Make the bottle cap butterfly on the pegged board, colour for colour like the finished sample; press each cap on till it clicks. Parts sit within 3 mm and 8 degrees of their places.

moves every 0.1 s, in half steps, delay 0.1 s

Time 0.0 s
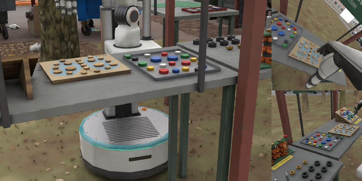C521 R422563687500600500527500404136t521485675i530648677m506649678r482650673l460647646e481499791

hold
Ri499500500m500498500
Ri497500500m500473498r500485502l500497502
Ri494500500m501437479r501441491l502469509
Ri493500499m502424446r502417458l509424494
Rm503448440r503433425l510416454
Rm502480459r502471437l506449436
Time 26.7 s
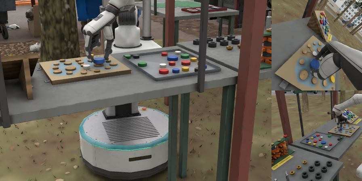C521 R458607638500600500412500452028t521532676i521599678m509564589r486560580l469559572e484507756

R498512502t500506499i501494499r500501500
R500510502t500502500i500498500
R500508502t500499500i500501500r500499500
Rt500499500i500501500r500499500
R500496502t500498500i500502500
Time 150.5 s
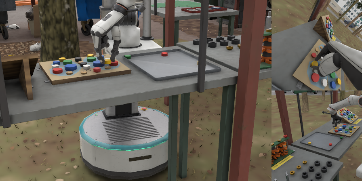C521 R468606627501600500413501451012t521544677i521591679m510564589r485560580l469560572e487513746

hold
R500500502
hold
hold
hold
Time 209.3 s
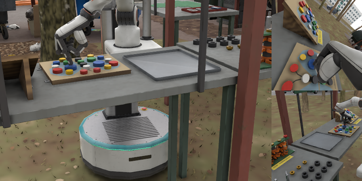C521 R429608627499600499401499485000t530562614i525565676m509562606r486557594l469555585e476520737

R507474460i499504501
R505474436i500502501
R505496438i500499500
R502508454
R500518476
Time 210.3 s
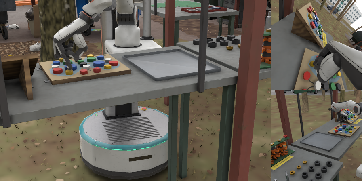C521 R430608612499600499401499485000t530562614i525563675m509562606r486557594l469555585e476533725

R502506502
R494482505
R467472515i499505502
R442472523i499503501
R444490523
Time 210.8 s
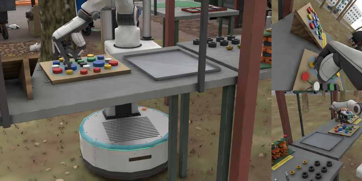C521 R425605614500600500401500485000t530562614i525566676m509562606r486557594l469555585e473531726

R462504517i500502501
R481518508
R490524505
R498530504
R502534504i500501500
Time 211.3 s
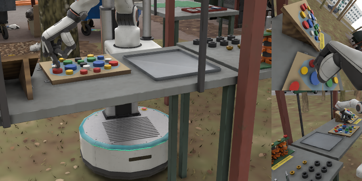C521 R417608616500600500401500485000t530562614i525566676m509562606r486557594l469555585e471530727

R504534504i499502501
R508528503i499501501
R508502503
R508472505i499505502
R504442504i499506502
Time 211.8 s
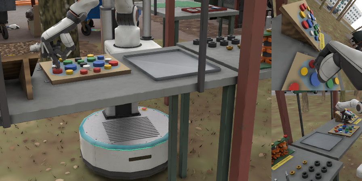C521 R418608617500600500401500485000t530562614i525565676m509562606r486557594l469555585e471530728

R501420506i499503501
R503418514
R504420524i500498499
R506436549
R508460571
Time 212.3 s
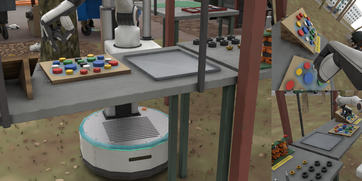C521 R418588620500600500401500485000t530562614i524568677m509562606r486557594l469555585e472523734

R509480583
R511492587i500499500
R510500589
R511498585i500501500
R509498579i500501500
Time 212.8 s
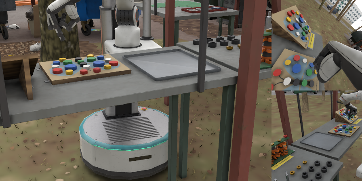C521 R421584643500600499401500485000t530562614i525567677m509562606r486557594l469555585e476507757

R508498569
R506500551i500502501
R503500534
R500500518
Ri499502501
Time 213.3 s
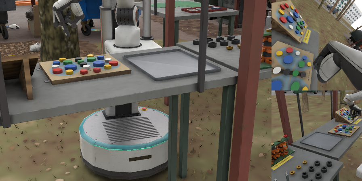C521 R422584658500600499401500485000t530562614i525566676m509562606r486557594l469555585e478503768

hold
hold
hold
Rt499501511i499512503m500500505r500499501
Rt497489541i499537506m499504528r500497519l501497507
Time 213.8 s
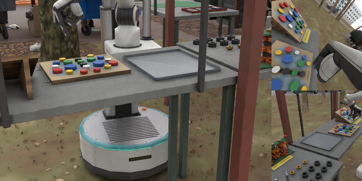C521 R422584658500600500401500485000t530562615i524569677m509562606r486557594l469555585e478503767

Rt494455560i501555505m497535559r498510552l500500537
Rt493430545i504564496m497567560r496564574l495535565
Rt496440518i507543494m499578537r496586554l489583552
Rt498465500i505522495m500544513r499567520l492585518
Rt499487497m500523500r501529500l498548495
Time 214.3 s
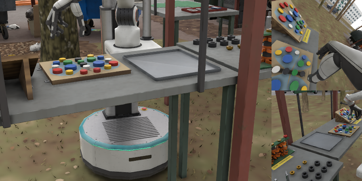C521 R422584658500600500401500485126t522492677i529643679m506636679r482627675l461614655e478503767

Rr500515498l501516494
Rm500506499
Rt500499500l500503499
Rl500503499
Rl500503499
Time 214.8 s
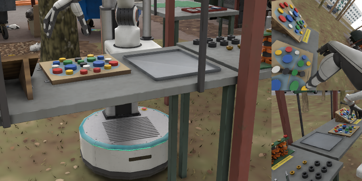C521 R422584658500600500401500485136t521484675i530648677m506649678r482650673l460645647e478503767

hold
hold
hold
hold
hold
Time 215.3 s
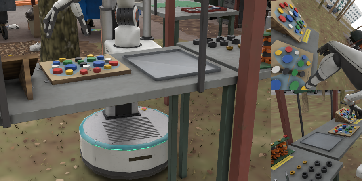C521 R422584658500600500401500485136t521484675i530648677m506649678r482650673l460647646e478503767

hold
hold
hold
hold
hold
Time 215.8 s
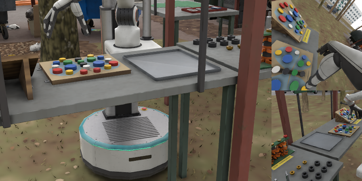C521 R422584658500600500401500485136t521484675i530648677m506649678r482650673l460647646e478503767

done
